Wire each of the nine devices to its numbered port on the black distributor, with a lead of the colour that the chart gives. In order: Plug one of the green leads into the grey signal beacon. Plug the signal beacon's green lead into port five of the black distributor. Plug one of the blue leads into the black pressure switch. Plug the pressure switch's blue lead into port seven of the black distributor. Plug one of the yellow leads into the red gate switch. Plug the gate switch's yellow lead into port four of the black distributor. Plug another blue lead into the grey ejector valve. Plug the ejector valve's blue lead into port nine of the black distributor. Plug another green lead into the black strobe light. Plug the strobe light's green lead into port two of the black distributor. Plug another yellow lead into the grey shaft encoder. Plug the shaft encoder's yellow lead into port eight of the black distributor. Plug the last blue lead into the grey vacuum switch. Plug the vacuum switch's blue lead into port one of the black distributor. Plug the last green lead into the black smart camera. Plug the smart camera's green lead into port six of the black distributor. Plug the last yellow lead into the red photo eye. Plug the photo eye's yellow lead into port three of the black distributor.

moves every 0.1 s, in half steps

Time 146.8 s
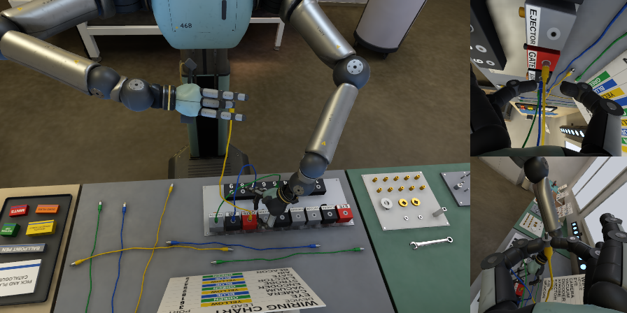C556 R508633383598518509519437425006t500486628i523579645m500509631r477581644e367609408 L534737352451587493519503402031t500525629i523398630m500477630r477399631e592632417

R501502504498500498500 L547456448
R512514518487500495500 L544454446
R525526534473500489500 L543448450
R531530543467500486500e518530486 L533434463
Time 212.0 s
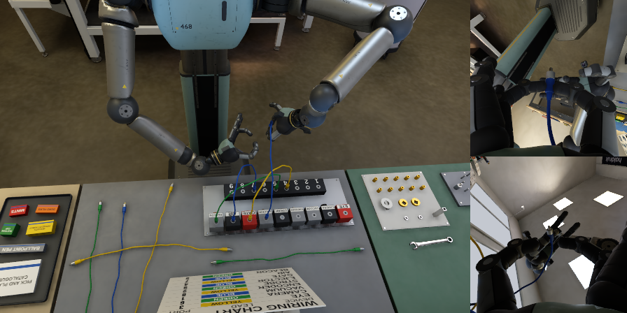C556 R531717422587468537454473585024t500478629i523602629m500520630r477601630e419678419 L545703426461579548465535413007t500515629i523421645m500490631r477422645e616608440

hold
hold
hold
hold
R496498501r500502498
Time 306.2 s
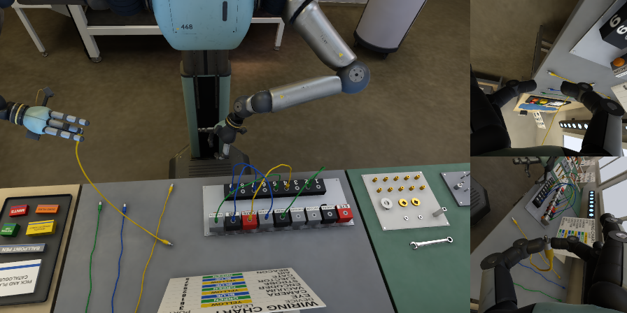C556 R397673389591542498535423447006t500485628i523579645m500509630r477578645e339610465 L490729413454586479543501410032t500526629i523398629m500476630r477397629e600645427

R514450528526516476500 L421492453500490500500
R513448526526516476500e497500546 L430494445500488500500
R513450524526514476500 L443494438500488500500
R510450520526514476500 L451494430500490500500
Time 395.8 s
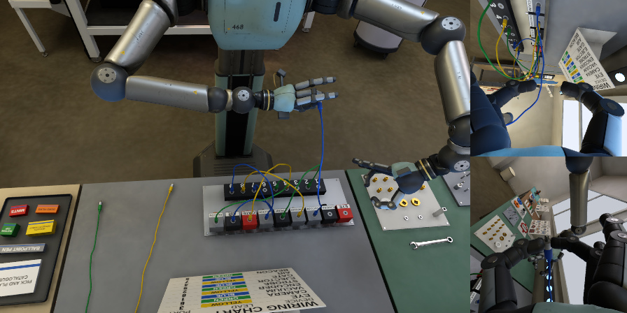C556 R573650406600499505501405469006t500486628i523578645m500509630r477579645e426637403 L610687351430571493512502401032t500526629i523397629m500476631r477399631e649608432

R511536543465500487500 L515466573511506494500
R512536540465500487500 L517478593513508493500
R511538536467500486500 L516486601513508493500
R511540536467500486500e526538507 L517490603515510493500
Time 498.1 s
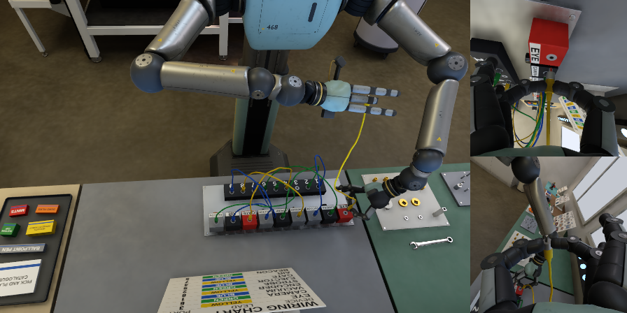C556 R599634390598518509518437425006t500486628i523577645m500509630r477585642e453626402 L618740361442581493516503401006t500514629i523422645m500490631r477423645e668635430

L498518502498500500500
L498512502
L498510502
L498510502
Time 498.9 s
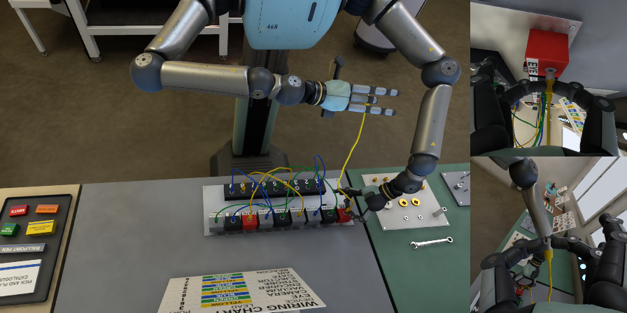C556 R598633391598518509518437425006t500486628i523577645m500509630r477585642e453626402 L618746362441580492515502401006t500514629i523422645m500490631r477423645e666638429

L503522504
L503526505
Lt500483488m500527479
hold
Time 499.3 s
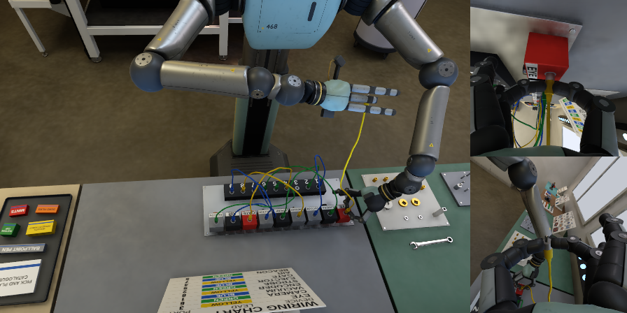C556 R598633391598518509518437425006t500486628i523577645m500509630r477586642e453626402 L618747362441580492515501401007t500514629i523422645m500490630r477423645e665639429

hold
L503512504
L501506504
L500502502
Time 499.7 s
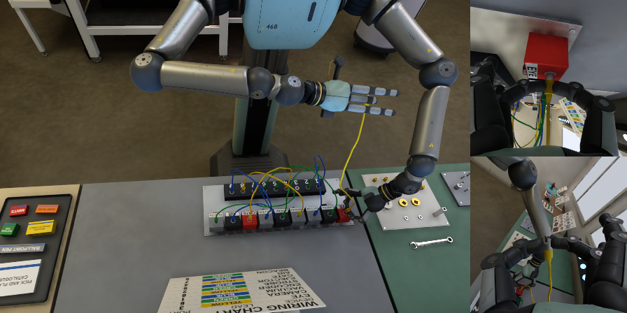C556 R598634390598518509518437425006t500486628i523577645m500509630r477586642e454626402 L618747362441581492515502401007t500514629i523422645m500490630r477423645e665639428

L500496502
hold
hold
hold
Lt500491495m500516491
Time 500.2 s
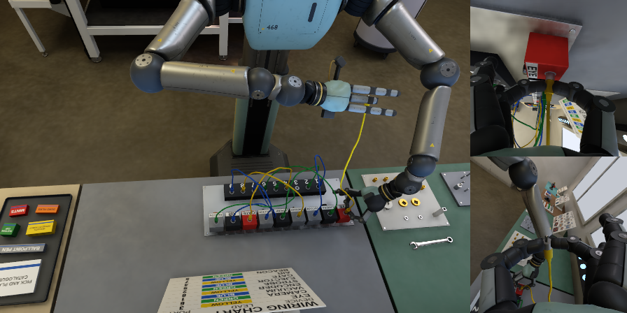C556 R598633390598518509518437425006t500486628i523577645m500509630r477586642e453626402 L619747362441581493516502401006t500514629i523422645m500490631r477423645e665639429

Lt500500499m500501500
Lt500501500m500499500
hold
Lt500501500
Lt500502500m500499500
L496498503t500506500i500498499m500495500r500498499
Lt500508500i500487493m500490499r500488494
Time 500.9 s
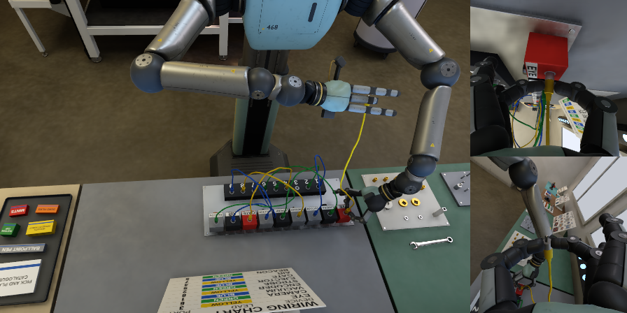C556 R599633390598518509518437425006t500486628i523577645m500509630r477586642e453626402 L619747361441581492516502401014t500518629i523421645m500486631r477422645e666639429

Lt500506500i500482489m500491499r500483491
Lt500503500i500481488m500495500r500486492
Li500487491m500499500r500487491
Li500492493r500490492
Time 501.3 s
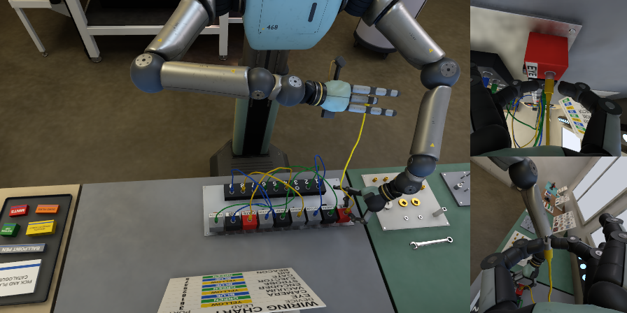C556 R599633390598518509518437425006t500486628i523577645m500509630r477586642e453626402 L619747361441581492516502401025t500522629i523401632m500480631r477405635e666639429

L507486503t500502500i500496496m500498500
L524466505t500504500m500496500r500495496
L537448503i500496496
L543442500i500496496m500498500
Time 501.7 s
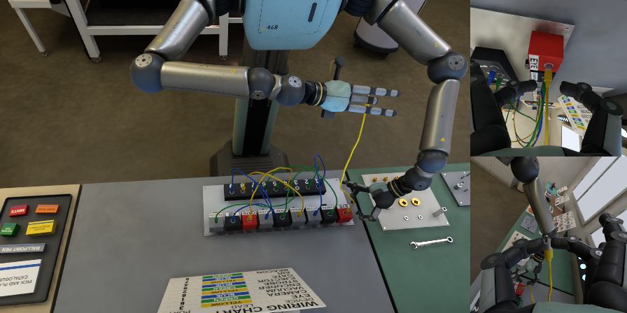C556 R599633390598518509518437425006t500486628i523577645m500509630r477586642e453626402 L624739362442581492516502401031t500525629i523402633m500476631r477397629e669635431

L545438491t500501500
L550434484
R498506511491500496500 L545424481e505452487
R499522527478500492500 L535414483i500496496
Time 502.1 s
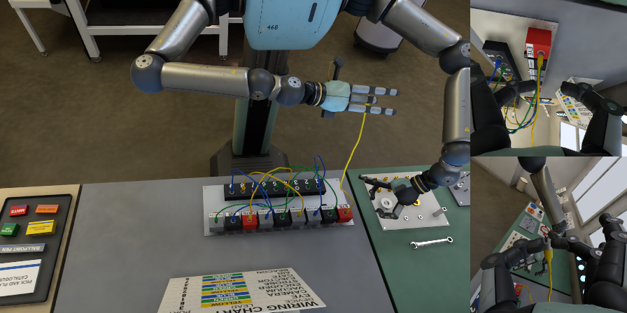C556 R599635392598516508517433428006t500486628i523577645m500509630r477586642e453627403 L635724358441581492516502401032t500526629i523402633m500476631r477398629e673625432

R500532541471500488500 L522406487
R500536543467500486500 L514398489
R500536543467500486500e496536513 L510398490
R502536542467500486500 L510396490i500496496
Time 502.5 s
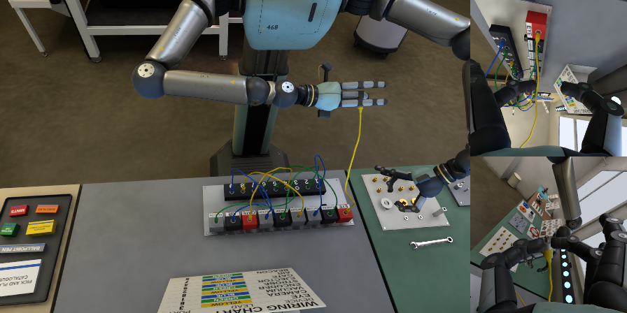C556 R600643401600508505510416447006t500486628i523577645m500509630r477586642e452635406 L639702355442581492516502401032t500526629i523402633m500476631r477398630e676614433

R502536540467500486500 L509402496502502500500
R502536540467500486500 L510414508
R500536543467500486500 L508430531506504501500
R503536544467500486500 L508448558508506500500i500496496
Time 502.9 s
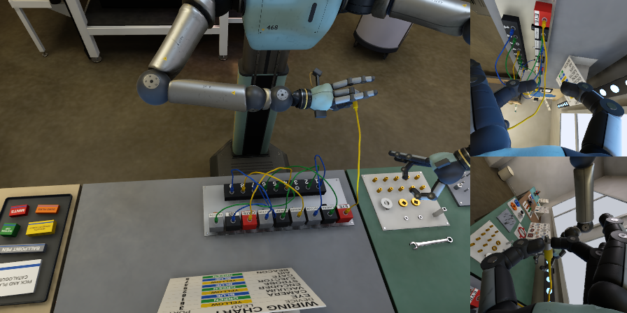C556 R600651409600499505500405469006t500486628i523577645m500509630r477586642e452645409 L641685358441581495514504401032t500526629i523403634m500476631r477398630e678604436

R502536542467500486500 L510466580510508498500
R504538540465500487500 L510480598514508497500
R506538538465500489500 L509488606514508499500
R506538538467500488500e516530511 L508492609514510499500i500496497
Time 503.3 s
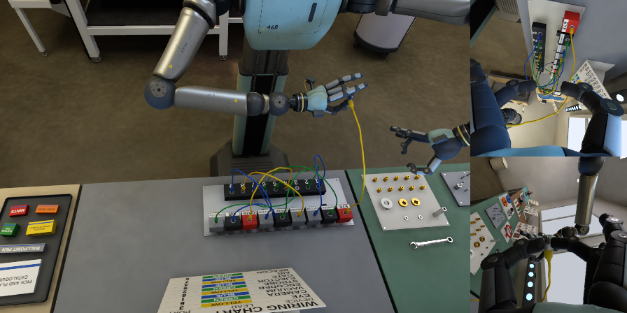C556 R602659417599491506491401495006t500486628i523577645m500509630r477586642e454654413 L644681379442582505509513401032t500526629i523403634m500476631r477398630e685601448

R507540533467500486500 L508492609516510499500
R510540529467500486500 L508492609516510497500
R512542528467500486500 L505496607516510497500i500496496e520498547
R513542526467500488500 L502504602516510499500i500496497e517498542
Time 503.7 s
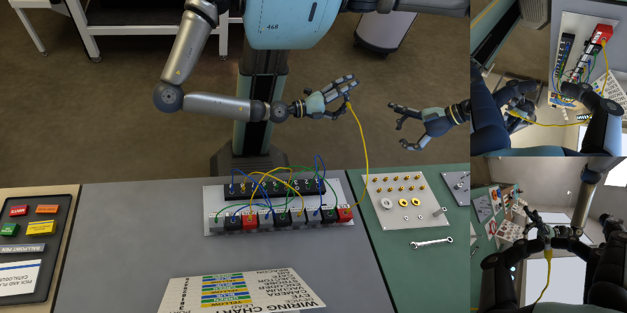C556 R604668424598482510481404519006t500486628i523577645m500509630r477586642e458661416 L646680403445581518502523403032t500526629i523400632m500476631r477398630e691601461

R517542523465500489500 L497514596514510499500
R518544519467500486500 L490528590514508497500
R520544516467500486500 L484540585516508497500
R522544516467500488500 L479548580516510497500
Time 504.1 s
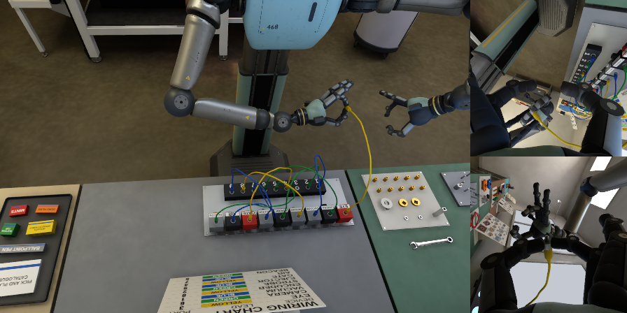C556 R609677428596476515472414543006t500486628i523577645m500509630r477586642e466667417 L644687422447580530497534406032t500526629i523397629m500476631r477398630e694605469

R522546516467500488500 L473552571511510496500
R521546514467500488500 L469550559509512496500
R521544514467500488500e551512498 L462538536508516498500
R521544514465500487500 L451526508506520499500
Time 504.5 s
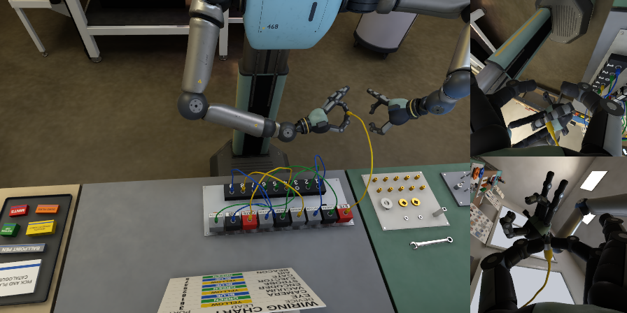C556 R614688431593472522464431563006t500486628i523577645m500509630r477586642e476671418 L637697432453578541488540409032t500526629i523397629m500476631r477398630e694607467

R521544512467500488500 L444516487502522500500
R517546513467500488500 L440512477500524500500
R515546511465500487500 L438510476500526500500e459490410
R510544508467500488500 L440510475500526498500e451492410
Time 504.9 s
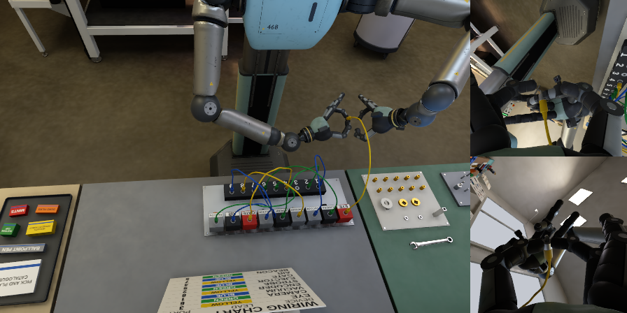C556 R618698433590469530458453578006t500486628i523577645m500509630r477586642e486674419 L624700427462578550471541414032t500526629i523397629m500476631r477398630e687606450

R504544507467500488500 L453508481498520498500e462496434
R499544504467500488500 L476504493498510500500e482498469
R499534504474500491500
R501516504
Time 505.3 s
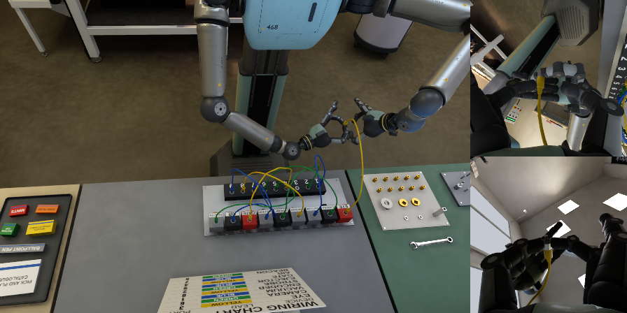C556 R618706434588469537455474585006t500486628i523577645m500509630r477586642e494676421 L620702426465578552465541416032t500526629i523397629m500476631r477398630e682605441

hold
R496498501500500500500
hold
L496498501
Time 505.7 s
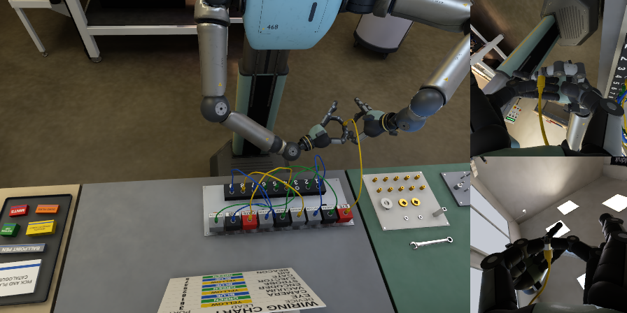C556 R618706433588469537455474585006t500486628i523577645m500509630r477586642e494676421 L620701425465578552465540415032t500526629i523397629m500476631r477398630e682605441

hold
hold
hold
L489502515500498502500
L479506527503498504500
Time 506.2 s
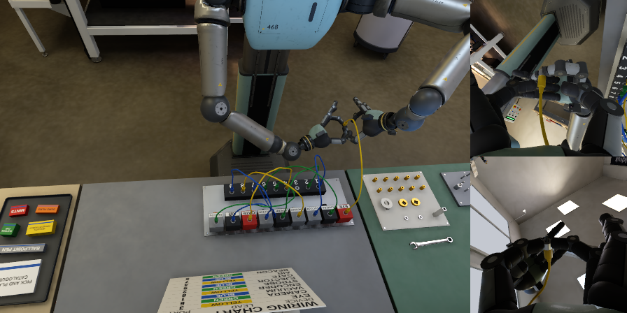C556 R618706433588469537455474585006t500486628i523577645m500509630r477586642e494676421 L619702427464578552465541415032t500526629i523397629m500476631r477398630e682606442

L478510533503498504500
L480508533501498504500
L486504521
R498498500
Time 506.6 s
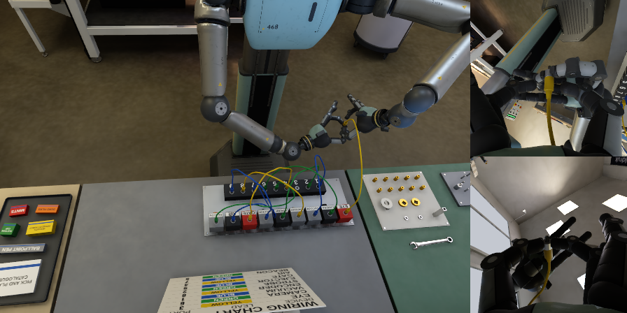C556 R618706434588469537455474585006t500486628i523577645m500509630r477586642e494676421 L616704432462576552465540415032t500526629i523397629m500476631r477398630e684608444

hold
Lt500498500m500502500
Lt500495500m500505500
Lm500505500
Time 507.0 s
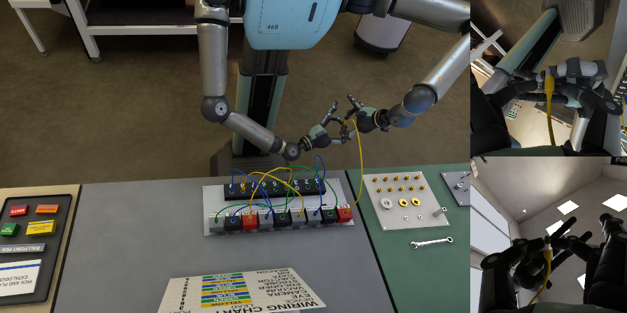C556 R618706433588469537455474585006t500486628i523577645m500509630r477586642e494676421 L616704432462576552465541415027t500523629i523397629m500479631r477398630e684608444

Lm500505500
Lt500497500m500505500
Lm500505500
Lt500497500m500505500
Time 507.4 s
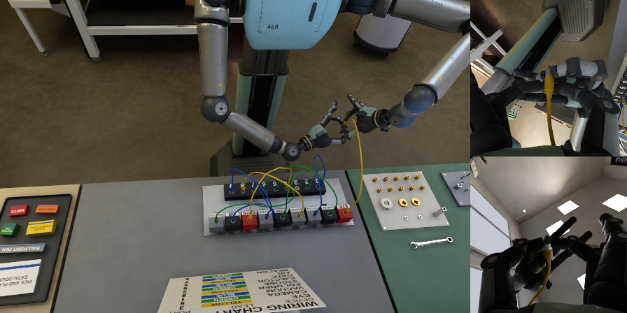C556 R618706433588469537455474585006t500486628i523577645m500509630r477586642e494676421 L616704432462576552465540415018t500520629i523397629m500484631r477398630e684608444

Lt500497500m500505500
Lt500496500m500505500
Lt500496500m500505500
Lt500496500m500503500
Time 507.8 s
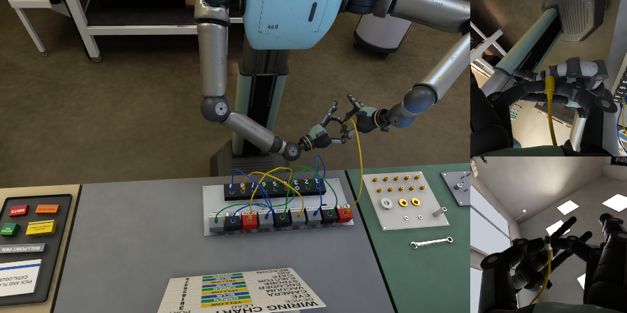C556 R618706433588469537455474585006t500486628i523577645m500509630r477586642e494676421 L616704432462576552465541415010t500517629i523397629m500489631r477398630e684608444

Lt500498500m500500499
Lt500495496i500503502m500511493r500501501
Lt500489492i500506505m500521486r500504503
Lt500484488i500506505m500527479r500507506
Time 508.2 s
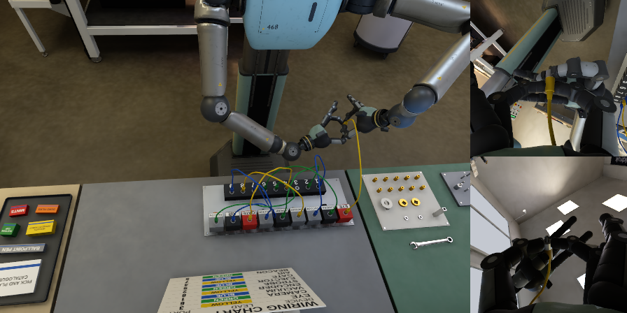C556 R618706433588469537455474585006t500486628i523577645m500509630r477586642e494676421 L616704432462576552465541415007t500515628i523401632m500490630r477400632e684608444

Lt500485490i500506505m500525481r500507505
Lt500484490i500506505m500526480r500506505
Li500507505r500506505
Li500507504m500527480r500507504
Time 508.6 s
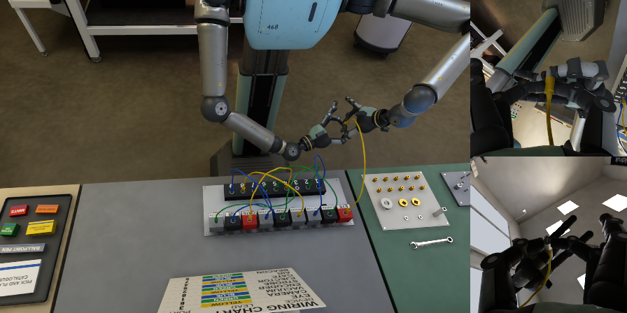C556 R618706433588469537455474585006t500486628i523577645m500509630r477586642e494676421 L616704432462576552465541415007t500514628i523408637m500490630r477407637e684608444

Rt500512493m500480486 Li500507504r500506504
Rt500504498m500492496r500501500 Li500507504r500505503
Rt500499500m500499500 Li500507504r500507504
Rm500501500 Li500507504r500505503
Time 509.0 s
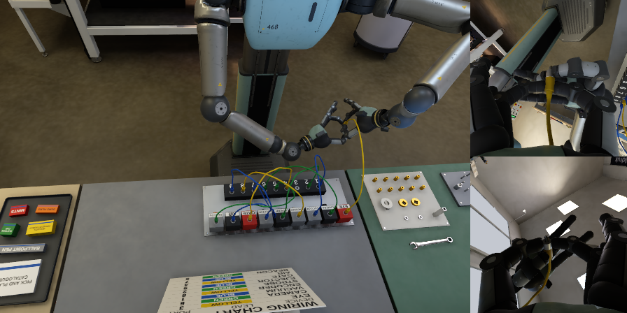C556 R618706433588469537455474585009t500484628i523577645m500510630r477586642e494676421 L616704432462576552465541415007t500514628i523416642m500490631r477415642e684608444

Li500507504m500527479r500504502
Rt500500499 Lr500503501
Rt500498500i500502499m500503500r500501500
Rt500493500i500509496m500509500r500506496 Lr500503501
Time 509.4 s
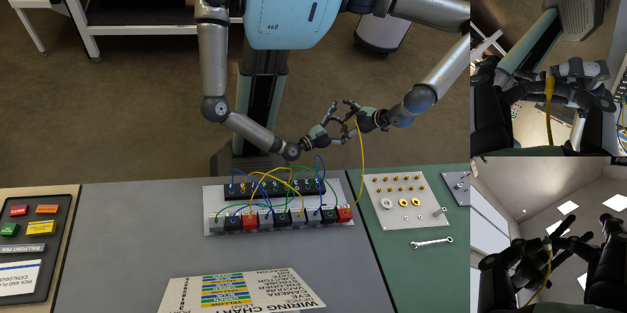C556 R618706433588469537455474585012t500483628i523578645m500512630r477588641e494676421 L616704432462576552465541415007t500514628i523422645m500490631r477419644e684608444

Rt500491501i500514493m500511500r500510493 Lr500504502
Rt500491501i500517490m500507500r500506496
Rt500497501i500515490r500510492
Rt500501500i500512491r500508494
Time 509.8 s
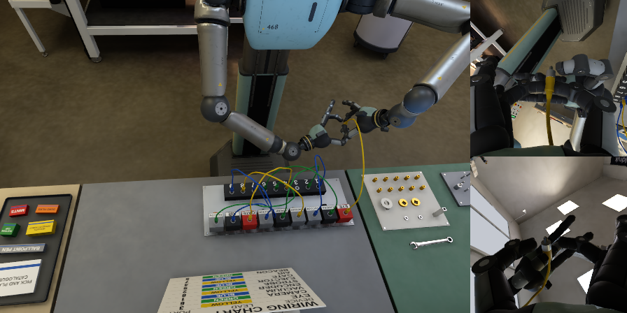C556 R618706433588469537455474585028t500475629i523596634m500520630r477597634e494676421 L616704432462576552465540415007t500514628i523422645m500490631r477422645e684608444

R494500501t500503500i500508494r500506495
R484512499r500504496
R471526496i500502498r500502498
R453532489
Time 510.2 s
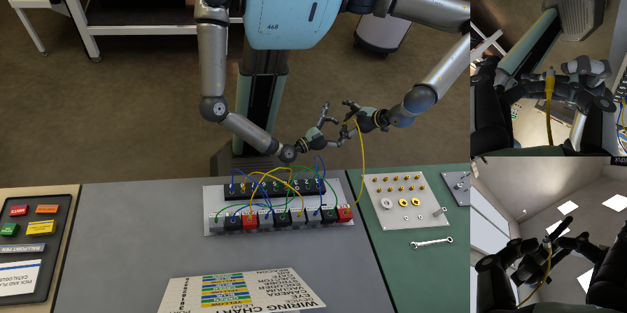C556 R614710433588469537455473585025t500478628i523602630m500520630r477600632e492677422 L616704432462576552465540415007t500514628i523422645m500490631r477423646e684608444

R443532483
R436532478i500502498r500504496
R441528481i500503498
R463516489
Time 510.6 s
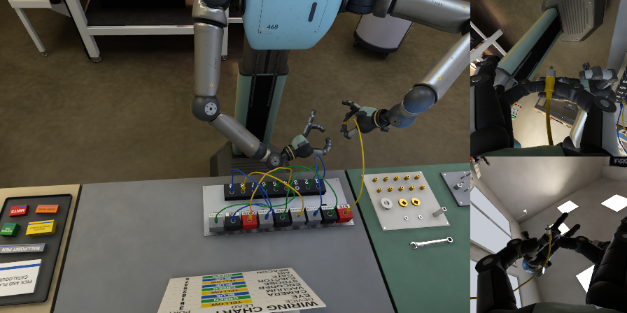C556 R602717428588469537455473585025t500478629i523600631m500520630r477600632e486679425 L615704432462576552465541415007t500514628i523422645m500490631r477423646e684608444

R485506497i500504496
Ri500502498
hold
hold
hold
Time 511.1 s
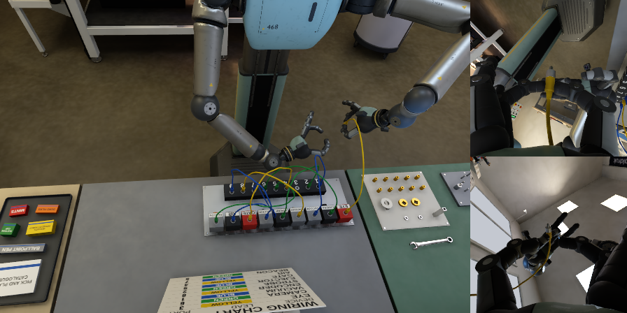C556 R601717428588469537455473585025t500478629i523603629m500520630r477600632e485679425 L616704432462576552465541415007t500514628i523422645m500490631r477423646e684608444

R465500499497514507500 L483512495496484501500
R434504495493526516500 L467524488492470500500
R417508492492532520500 L460528486488464500500
R419506494494532520500e409462496 L458528486488464500500
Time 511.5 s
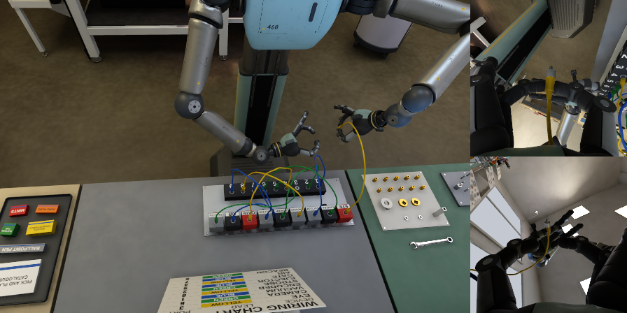C556 R591718426595479523471473592025t500478629i523603629m500520630r477600632e470674423 L610708429454579541481536409007t500514628i523422645m500490631r477423646e686612448

R421508493496532519500e417464503 L460530486488464500500
R423508493494532520500 L462530483488462500500
R423508493493532518500 L462530485487462498500
R423506493493532518500 L462528485487464498500
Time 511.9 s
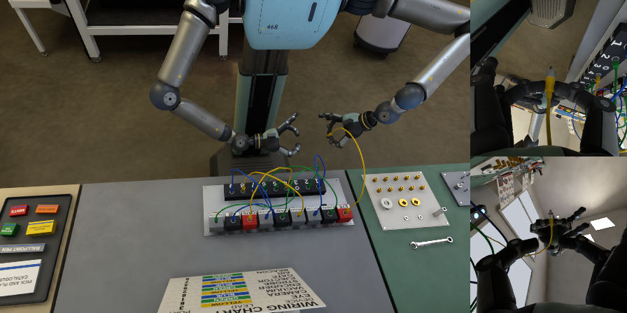C556 R574721424600494500498476597025t500478629i523603629m500520630r477600632e452666425 L602715425446581521506529404007t500514628i523422645m500490631r477423646e689617454

R424508495494530520500 L462528485487464498500
R425508493494530520500 L462528485487464496500
R423508493495532517500e435482554 L462530485487464496500e495522495
R424508495497532517500 L460530486489464496500
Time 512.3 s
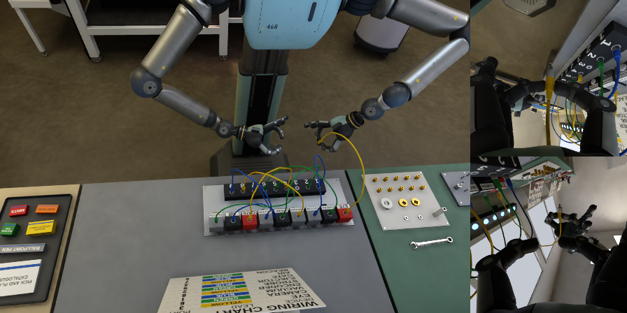C556 R558723421597508477524481595025t500478629i523603629m500520630r477600632e437661434 L593722421445584499532520407007t500514628i523422645m500490631r477423646e689622455

R425508495500532518500 L460528486489464496500
R425508493502532518500 L462530485489464494500
R425508493504532518500 L464530485489464494500
R425508493507532517500 L462528483491464494500
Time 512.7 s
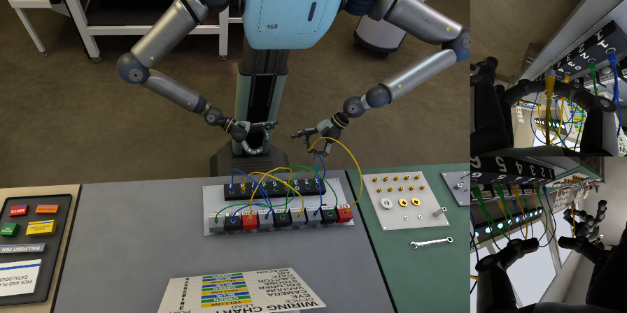C556 R541725419587521455549486586025t500478629i523603629m500520630r477600632e427656444 L585729417452585479557512418007t500514628i523422645m500490631r477423646e685630450

R425506495509532516500 L465528480491468494500
R425506493510532518500e473478528 L468526472491474496500
R425508493510532518500e478480523 L472524463493480497500e461528459
R427508492509532516500e480482522 L478522453495486497500
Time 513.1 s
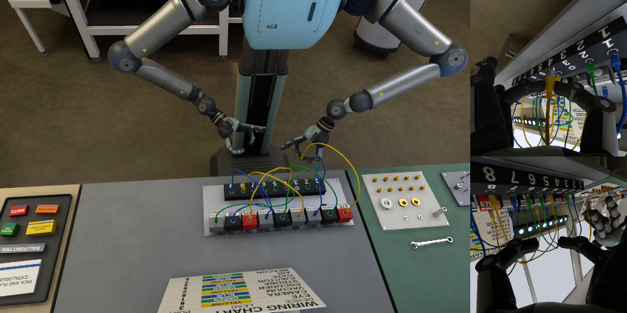C556 R524727417570536438569488571025t500478629i523603629m500520630r477600632e420651451 L579735410461585465572505431007t500514628i523422645m500490631r477423646e677638442

R425508493511532516500e482484524 L483518444498492498500
R427506494511532516500e486486521 L488516439
R427506494510534518500 L492514438
R425508493510534518500 L494510440
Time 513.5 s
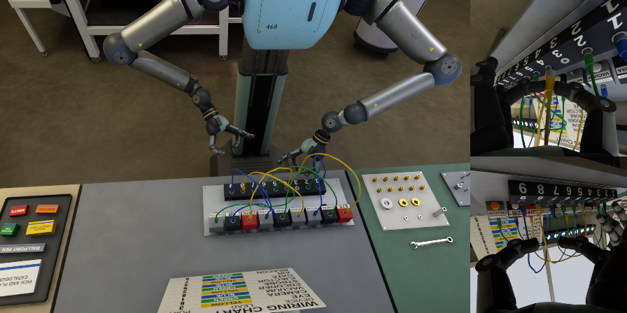C556 R507729414548549427586493551025t500478629i523603629m500520630r477600632e417648456 L575739397463585463575504434007t500514628i523422645m500490631r477423646e671640434

R427508492511532516500 L498504451t500483489m500528479
R431508492509530516500 L501500457
R460504496506518511500 L503498477
R490500500 L503498493
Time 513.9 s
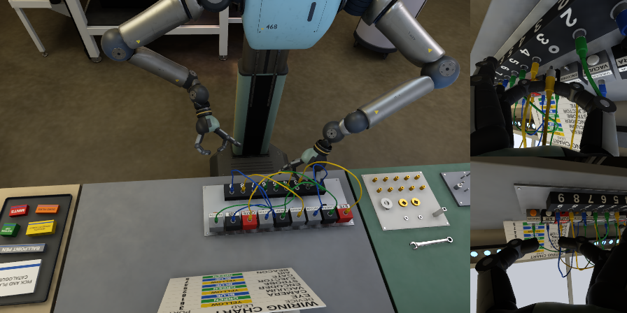C556 R494731412527558424594500534025t500478629i523603629m500520630r477600632e415646458 L575740388462585463575504434007t500515628i523422645m500490631r477423646e668640431

R500498502500502500500
hold
hold
hold
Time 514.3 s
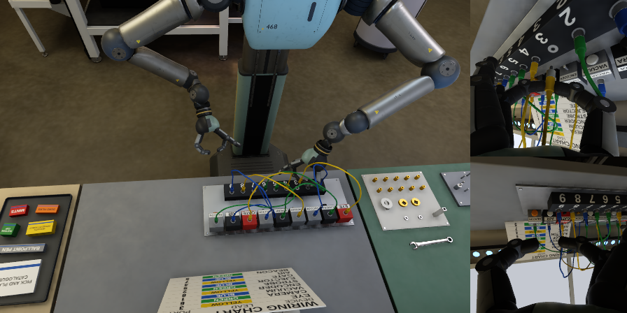C556 R493731412527558423595500533025t500478629i523603629m500520630r477600632e415647458 L575740388463585463575504434007t500515629i523422645m500490631r477423646e668640431

hold
L502498502
R504500501 L505500503
hold
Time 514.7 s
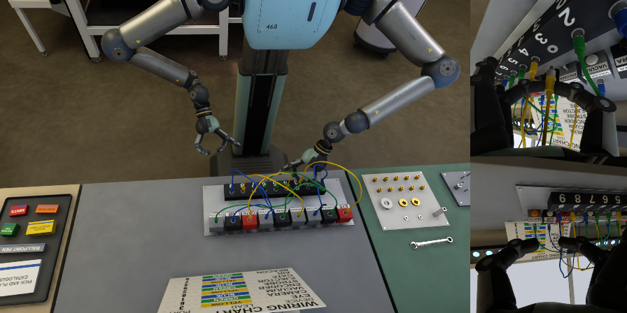C556 R494731412527558423595500533025t500478629i523603629m500520630r477600632e415647458 L576740388463585463575504434007t500515629i523422645m500490631r477423646e668640432

R502498502
hold
hold
L500518502500498500500
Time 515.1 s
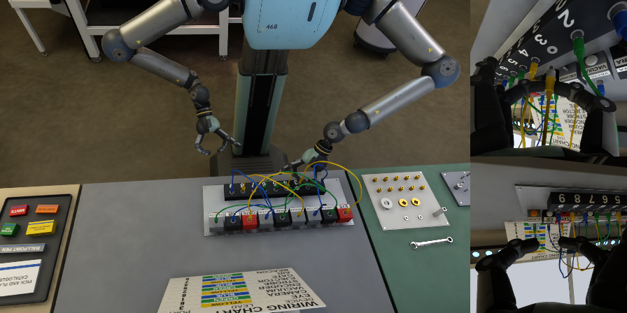C556 R494731412527558423595500533025t500478629i523603629m500520630r477600632e415647458 L576740388463585463575504434007t500515629i523422645m500490631r477423646e668640432

L500536502498496502500
L501536504
L501522504
L501514504
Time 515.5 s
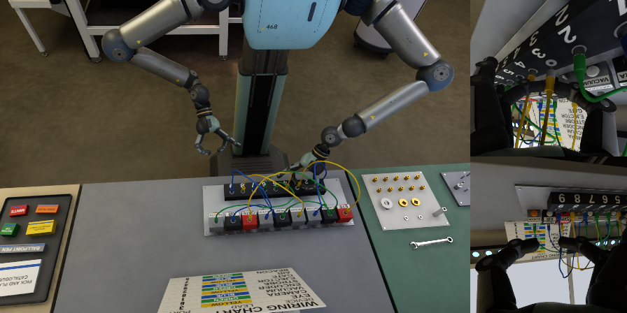C556 R494731412527558423595500533025t500478629i523603629m500520630r477600632e415647458 L576747388463584462576504435007t500515629i523422645m500490631r477423646e667644433

L500512502
L500512502
L501514504
L503516504e493506497
